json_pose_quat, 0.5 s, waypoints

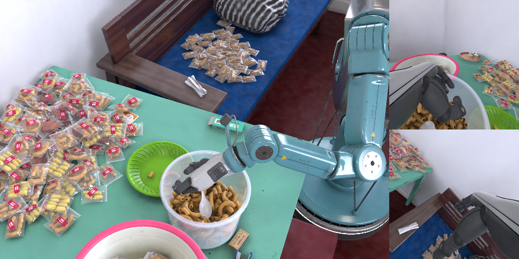R 567 25 281, 0 0 -100, 100 0 0, 96, tips 15 -12 123, 21 106 124, 4 106 125. L 434 679 157, 72 -10 -69, -16 -99 -3, 13, tips 17 -27 106, 17 -67 108, 7 -44 74. Camera 160 1269 1085, 25 -61 -75, -93 -38 1
{"right": {"position": [0.567, 0.025, 0.281], "rotation": [0.000, -0.707, -0.707, 0.000], "gripper": 0.096, "thumb": [0.015, -0.012, 0.123], "index": [0.021, 0.106, 0.124], "middle": [0.004, 0.106, 0.125]}, "left": {"position": [0.434, 0.679, 0.157], "rotation": [0.018, 0.915, -0.081, 0.394], "gripper": 0.013, "thumb": [0.017, -0.027, 0.106], "index": [0.017, -0.067, 0.108], "middle": [0.007, -0.044, 0.074]}}

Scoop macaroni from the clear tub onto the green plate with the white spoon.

{"left": {"position": [0.411, 0.644, 0.142], "rotation": [0.071, 0.881, -0.347, 0.313], "gripper": 0.011, "thumb": [0.017, -0.028, 0.106], "index": [0.017, -0.066, 0.108], "middle": [0.007, -0.044, 0.073]}}
